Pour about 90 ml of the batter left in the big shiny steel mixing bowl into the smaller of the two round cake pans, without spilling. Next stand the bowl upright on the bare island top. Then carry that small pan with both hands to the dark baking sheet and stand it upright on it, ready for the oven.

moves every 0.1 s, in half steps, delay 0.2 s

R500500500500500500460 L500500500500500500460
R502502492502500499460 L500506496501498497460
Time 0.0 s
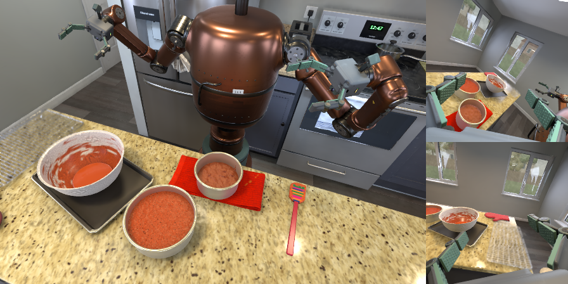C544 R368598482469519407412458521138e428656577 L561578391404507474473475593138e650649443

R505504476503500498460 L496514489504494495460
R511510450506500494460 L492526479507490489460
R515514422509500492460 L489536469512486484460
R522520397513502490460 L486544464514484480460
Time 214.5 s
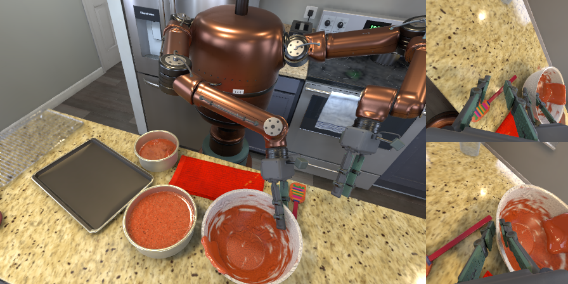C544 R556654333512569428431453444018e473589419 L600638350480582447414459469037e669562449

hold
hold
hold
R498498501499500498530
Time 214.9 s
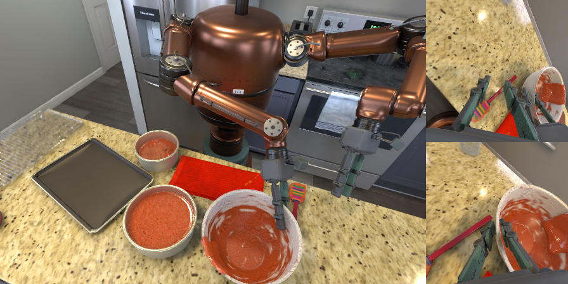C544 R557654333511569428432453444018e473589419 L600638350480582447414459469037e669562449

hold
hold
hold
hold
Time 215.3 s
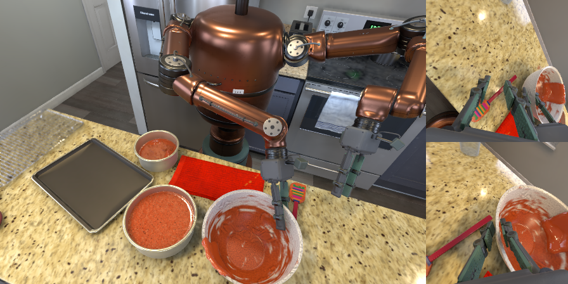C544 R556654333512569428431454444027e473589419 L600638350480582447414459470037e669562449

hold
hold
hold
hold
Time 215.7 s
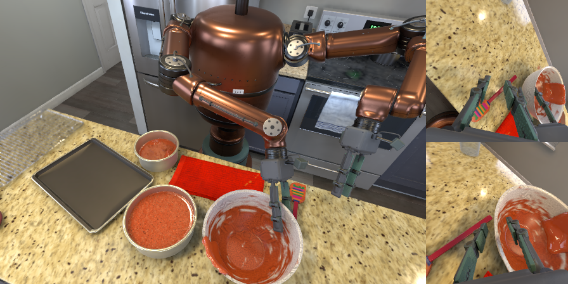C544 R556654333512568428431453444049e473589419 L600638350480582447414459469037e669562449

hold
R503484505 L498500501500500500504
R507464512
R513434523
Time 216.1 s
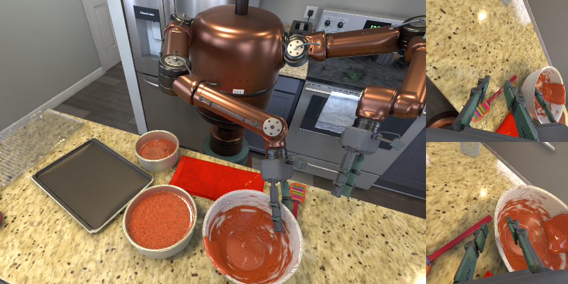C544 R556654333512568428431453444050e473589419 L600638350480582447414459470037e669562449

R516410532 L501498502
R511390542500502500500
R497386550502504499500
R458412559504510495500
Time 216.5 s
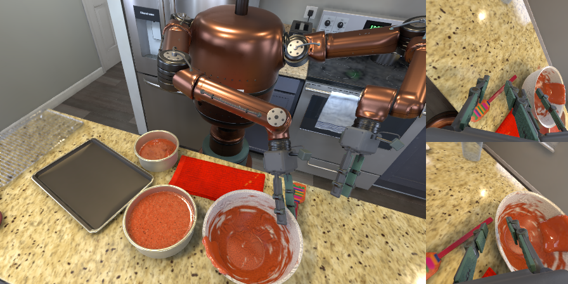C544 R559643336512568428431453444050e472581419 L600638350480582447414459470041e669562449

R415448565508516491500 L497498502
R381478566509522488500 L483498507499502498500
R367494565511524487492 L467496514500504496500
R364500564511524487500 L441494529499506494500
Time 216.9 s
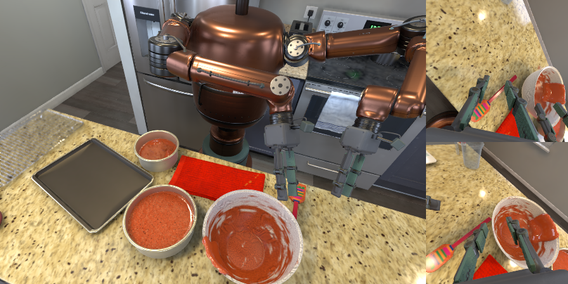C544 R554630344511569428428456447050e465574420 L601638350480582447414459470041e669561449

R365502566511524487500e374490529 L420492541500510493500
R365504566511524487500e375492535 L398492552499512491500
R363504567511524487500e378492545 L383490558499514491500
R364504564511524487500 L376490562498516489500e475562417
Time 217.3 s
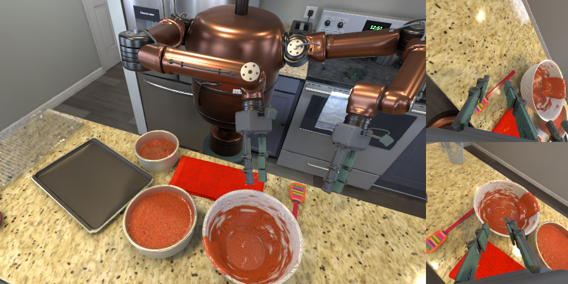C544 R530629356507572431417466455042e439571424 L591637355480583447412462473041e669566445

R364504564511524487500 L375490563498516489500
R365504566511524487500 L374492561498516489500
R365506571511524487500 L374494561498516489500
R366508572511522487500 L373496559498516489500
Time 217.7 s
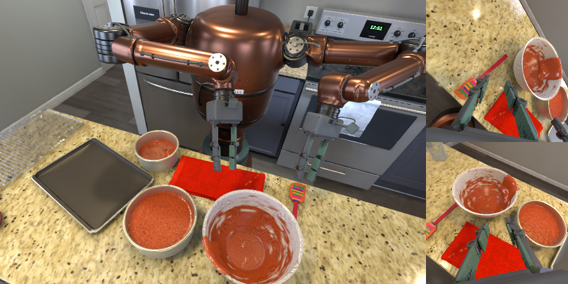C544 R508629367504575434410475465041e419571434 L571636365480583448408467481041e663577430

R367510574511522487500 L374496561498516489500
R370514575511522487500e393502603 L373498559498516489500e374546377
R371514577511524487500e400500611 L373498559498516489500e357534384
R375518579511524487500e406498621 L373500559500516488500e346526393
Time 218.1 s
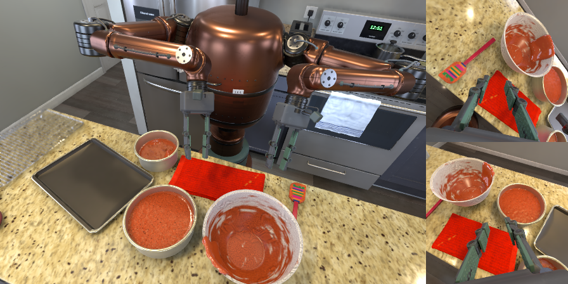C544 R487630378503578438405483475042e400573448 L550635375481584449405472490041e647588409

R376518581511524487500e412500632 L373502559500516488500e335518406
R378520582511522487500e420498638 L373504559498516489500
R380522585511522487500e429494649 L372504558498516489500e327490436
R381524587511522487500e440490657 L372506558498516489500e332474449
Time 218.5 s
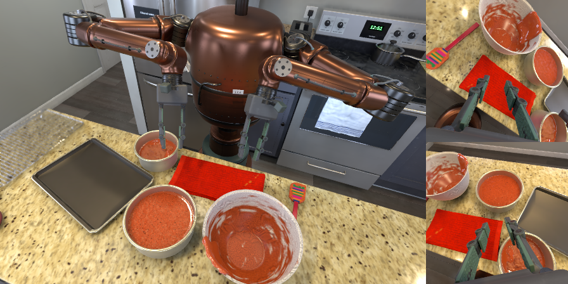C544 R466633391501581442401492487042e385572469 L529635384482585450402478499041e621591393

R383522586509522488500e453484663 L372506558498516489500e332450465
R387522581509520488500e466480661 L373510557498516489500e335450477
R398520575507518489500 L373510557498516489500e337462490
R419516560507514492500 L374512554498516489500e346460501
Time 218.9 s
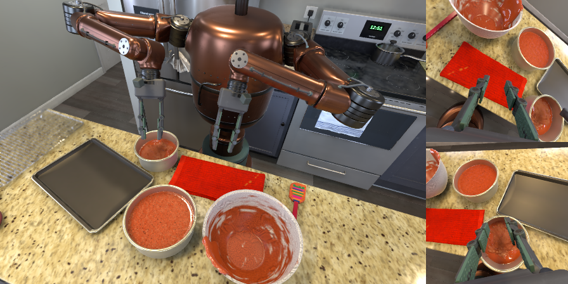C544 R447637405500584446400500500042e377570495 L508636394483586451402484508041e593585385

R443510545505510493500 L374512554499516491500e350462512
R468506525 L381512550498516492500e362464522
R484502512502504499500 L392512546499514494500
L414508535499512494500
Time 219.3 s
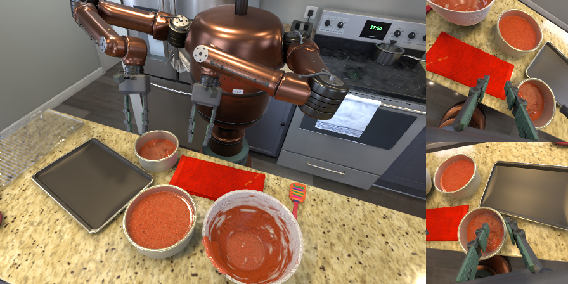C544 R434639415501586449400505507042e376567513 L487638403484586452402491516041e567579387

R500500500 L439508526500510496500
L465504515
hold
hold
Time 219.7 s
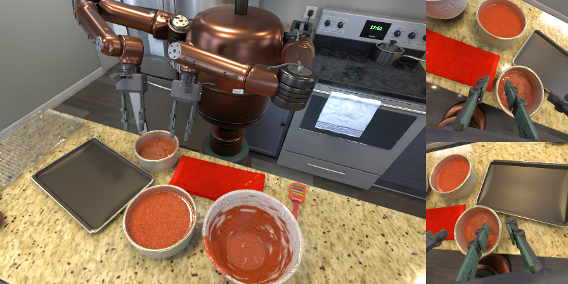C544 R432639416500586449401506509042e376567513 L473640408485587452403496523041e554578390

hold
hold
hold
hold
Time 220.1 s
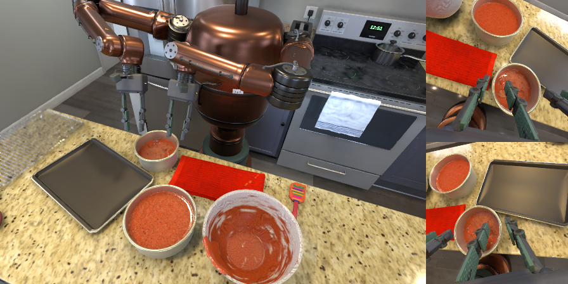C544 R432639416500586449401505509042e376567513 L472640409484587452403495523041e553578390

R503500501
hold
hold
R502500499
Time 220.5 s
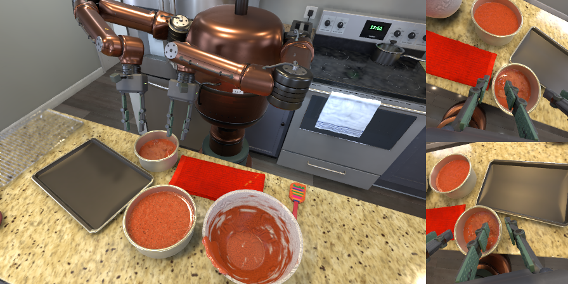C544 R432639416500586449401505509042e376567513 L472640409484587452403495523041e554578390

hold
hold
R500500500
R500506500500500500493 L500506500500500500493
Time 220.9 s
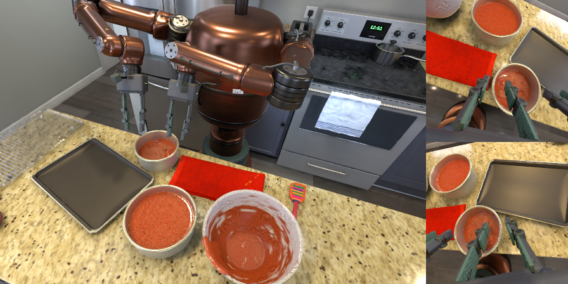C544 R433640415500586449401505509042e376567513 L472640409484587452403495523041e554578390

R501516497 L498516497
R502534492 L498534492
R503554485 L498554485
R503566482 L498566485
